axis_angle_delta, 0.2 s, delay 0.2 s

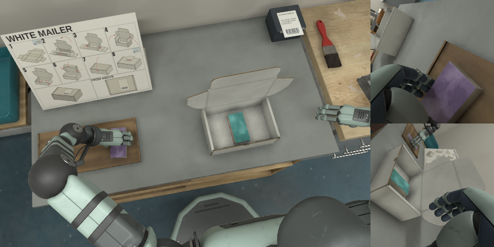R 358 -345 181, 33 16 -93, 35 89 28, 67, tips 12 -1 105, 18 79 105, 3 79 106, -10 80 102. L 461 336 21, 13 -2 -99, 13 99 0, 67, tips 13 1 105, 18 -79 106, 4 -79 105, -10 -80 102. Base. Camera 170 144 1006, 30 -6 -95, -20 -98 -1

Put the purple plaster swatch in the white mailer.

right position: 0.0 0.0 0.0; thumb: 0.0 0.0 0.0; index: 0.0 0.0 0.0; middle: 0.0 0.0 0.0; ring: 0.0 0.0 0.0
left position: -0.1 0.0 -0.1; gripper: 5.7; thumb: 0.0 -0.5 0.0; index: 0.0 0.5 0.0; middle: 0.0 0.8 0.0; ring: 0.0 0.7 0.0
base: 0.0 0.0 0.0
